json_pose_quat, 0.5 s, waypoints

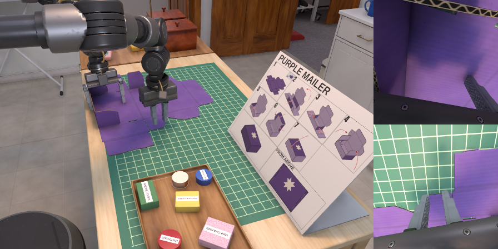R 606 -242 48, 0 0 -100, -100 5 0, 24. L 503 -6 15, -1 -26 -97, 99 -12 2, 110. Base. Camera 259 -1010 624, 41 70 -58, 86 -50 0
{"right": {"position": [0.606, -0.242, 0.048], "rotation": [0.001, 0.690, -0.724, 0.000], "gripper": 0.024}, "left": {"position": [0.503, -0.006, 0.015], "rotation": [0.094, 0.744, 0.656, -0.090], "gripper": 0.110}, "base": [0.000, 0.000, 0.000]}

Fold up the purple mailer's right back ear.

{"right": {"position": [0.600, -0.244, 0.009], "rotation": [0.002, 0.678, -0.735, 0.000]}, "left": {"position": [0.505, -0.005, 0.002], "rotation": [0.079, 0.741, 0.661, -0.092]}, "base": [0.000, 0.000, 0.001]}
